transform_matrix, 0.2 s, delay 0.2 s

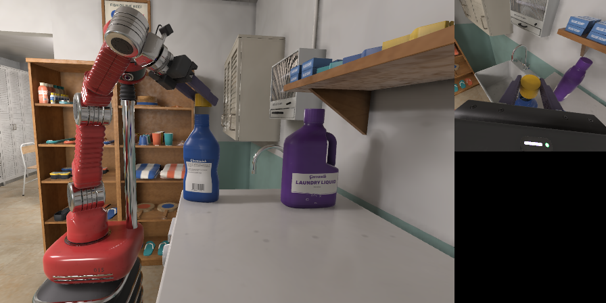R 325 488 1404, -60 65 -47, 73 68 0, 48. Camera 1076 467 1360, -98 11 -14, 11 99 3
matrix: -0.320 0.732 -0.601 0.325 0.346 0.681 0.645 0.488 0.882 -0.002 -0.471 1.404; gripper: 0.048

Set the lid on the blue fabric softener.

matrix: -0.263 0.732 -0.628 0.327 0.289 0.681 0.673 0.480 0.920 -0.004 -0.391 1.399; gripper: 0.038
